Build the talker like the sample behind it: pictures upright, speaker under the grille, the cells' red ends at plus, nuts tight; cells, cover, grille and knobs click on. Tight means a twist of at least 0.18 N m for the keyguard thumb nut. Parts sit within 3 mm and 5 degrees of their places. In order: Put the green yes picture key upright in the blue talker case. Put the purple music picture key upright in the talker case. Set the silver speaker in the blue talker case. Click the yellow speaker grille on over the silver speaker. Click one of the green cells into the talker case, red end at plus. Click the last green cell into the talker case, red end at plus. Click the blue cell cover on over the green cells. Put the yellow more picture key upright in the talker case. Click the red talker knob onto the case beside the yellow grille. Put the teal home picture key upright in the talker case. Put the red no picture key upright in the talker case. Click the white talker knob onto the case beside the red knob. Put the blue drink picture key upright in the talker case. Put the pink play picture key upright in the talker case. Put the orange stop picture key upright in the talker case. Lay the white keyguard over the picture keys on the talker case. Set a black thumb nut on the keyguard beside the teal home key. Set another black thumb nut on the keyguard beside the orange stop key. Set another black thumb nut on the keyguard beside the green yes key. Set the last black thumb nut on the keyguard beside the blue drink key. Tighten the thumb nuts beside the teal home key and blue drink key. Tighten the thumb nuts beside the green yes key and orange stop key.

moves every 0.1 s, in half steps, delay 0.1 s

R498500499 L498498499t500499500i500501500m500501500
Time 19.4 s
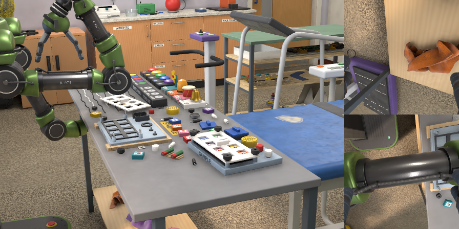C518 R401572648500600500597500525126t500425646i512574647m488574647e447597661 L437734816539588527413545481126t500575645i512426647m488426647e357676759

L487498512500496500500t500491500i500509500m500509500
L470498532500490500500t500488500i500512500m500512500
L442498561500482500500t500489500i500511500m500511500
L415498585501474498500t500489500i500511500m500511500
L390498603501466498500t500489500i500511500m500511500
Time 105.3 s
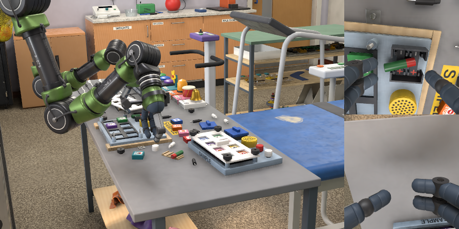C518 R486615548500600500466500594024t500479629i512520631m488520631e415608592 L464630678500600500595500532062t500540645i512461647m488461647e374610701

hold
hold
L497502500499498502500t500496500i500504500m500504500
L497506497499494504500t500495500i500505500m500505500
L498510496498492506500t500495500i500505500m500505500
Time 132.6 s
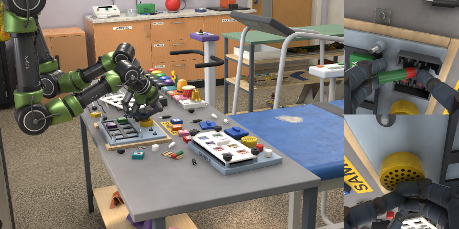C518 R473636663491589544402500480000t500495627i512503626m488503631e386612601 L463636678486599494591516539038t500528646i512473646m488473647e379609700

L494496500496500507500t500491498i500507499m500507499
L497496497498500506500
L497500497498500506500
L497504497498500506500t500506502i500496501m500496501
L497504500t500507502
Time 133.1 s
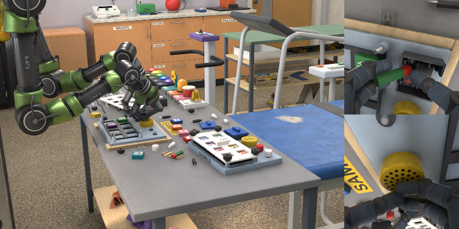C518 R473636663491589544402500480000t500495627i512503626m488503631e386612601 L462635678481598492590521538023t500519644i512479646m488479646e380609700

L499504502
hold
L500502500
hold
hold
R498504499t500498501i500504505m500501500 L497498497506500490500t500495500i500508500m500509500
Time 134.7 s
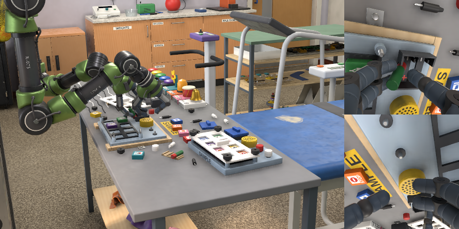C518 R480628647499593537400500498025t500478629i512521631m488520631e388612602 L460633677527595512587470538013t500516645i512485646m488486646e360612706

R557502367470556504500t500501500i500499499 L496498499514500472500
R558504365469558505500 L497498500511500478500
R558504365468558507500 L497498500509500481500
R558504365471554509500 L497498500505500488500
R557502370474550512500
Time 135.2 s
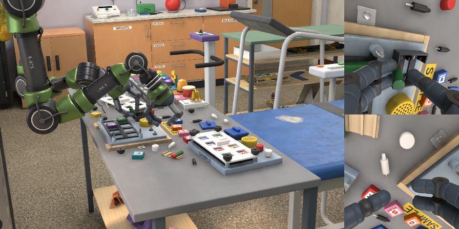C518 R491629619506598517407499536024t500478630i512520630m488520631e395612603 L460633677544588520580452536014t500516645i512485646m488485647e354612710

R551504383478542510500
R543510402482534508500
R528520434488522505500 L497500500
R515526465492512503500
R505520488
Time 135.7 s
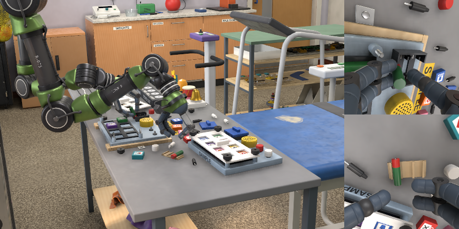C518 R501632594500600501422500563024t500478630i512520630m488520631e408610603 L460633677546587520579450535014t500516645i512485646m488485647e353612711

R500510497
hold
hold
hold
hold
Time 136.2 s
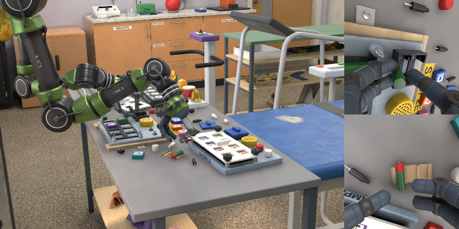C518 R501634593500600499423500564024t500478630i512520630m488520631e408610603 L460633677546587520579450535014t500516645i512485646m488485647e353612711

hold
L496500502
hold
hold
hold
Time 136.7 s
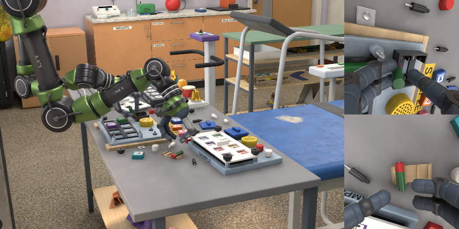C518 R501634593500600499423500564024t500478630i512520630m488520631e408610603 L460633677546587520579450535014t500516645i512485646m488485647e353612711

L497498500499500504500t500497500i500504500m500504500
L497500500496502507500t500496500m500505500
L497500500494504510500i500505500m500505500
L497500500495504512500t500496500i500505500m500505500
Lt500501500i500505500m500503500
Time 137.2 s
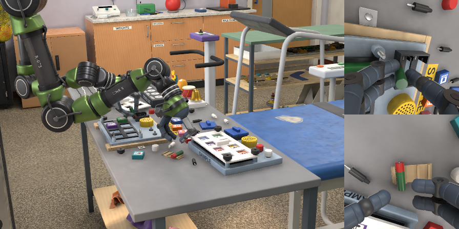C518 R501634593500600499423500564024t500478630i512520630m488520631e408610603 L459633677543589518581454535007t500513645i512489647m488489647e353612710

Lt500499499i500501499m500502499
Lt500495498i500502498m500504498
Lt500493497i500502498m500504498
Lt500494498i500503499
L499498502i500504498m500504498
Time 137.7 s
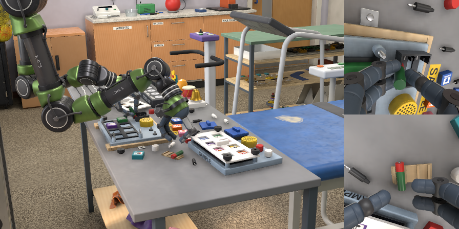C518 R502634593500600499423500564024t500478630i512520630m488520631e408610603 L459633677540590517583457535004t500511644i512490646m488491647e354612710

L499494502
L499492502
L498488499i500504499
L498488499
L497490500
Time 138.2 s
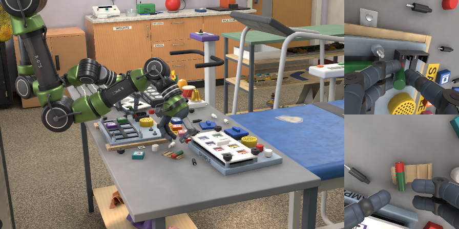C518 R501634593500600499423500564024t500478630i512520630m488520631e408610603 L459632677540590517583457535004t500511644i512490646m488491646e354612710

hold
hold
hold
L504482501
L513468506
L538462514500502497500
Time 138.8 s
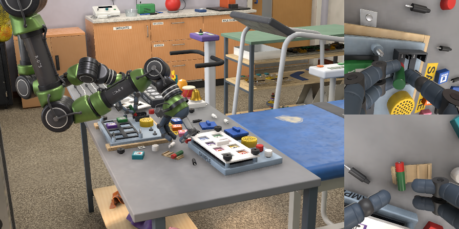C518 R501634593500600499423500564024t500478630i512520630m488520631e408610603 L459630677540590517583457535004t500511644i512490646m488491646e355612709

L563472525501504496500
L583482532502508494500
L590492536502508494500
L595498537502508491500
L595500537502508491500
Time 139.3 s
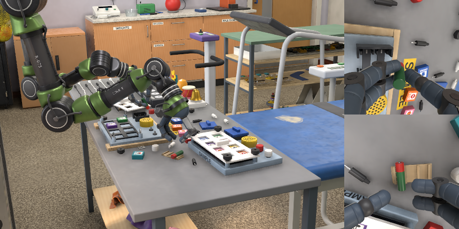C518 R502634593500600499423500564024t500478630i512520630m488520631e408610603 L474625682542589516583455531004t500511644i512490646m488491646e363612705

L595506537502510491500
L595510537502510491500
L593520536504510490500
L590526536504510490500
L588530536502508491500
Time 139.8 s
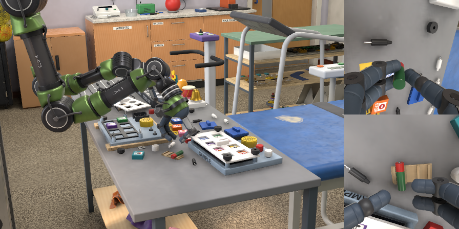C518 R502634593500600499423500564024t500478630i512520630m488520631e408610603 L496627689548586515583449525004t500511644i512490646m488491646e375610702

L582530534501508490500
L569532528501506493500
L551536520
L532536512
L518532507
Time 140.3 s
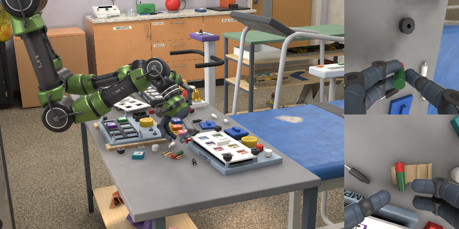C518 R502634593500600499423500564024t500478630i512520630m488520631e408610603 L514634696554583513581445520004t500511644i512490646m488491646e385607702

L506520502
hold
hold
hold
hold
hold
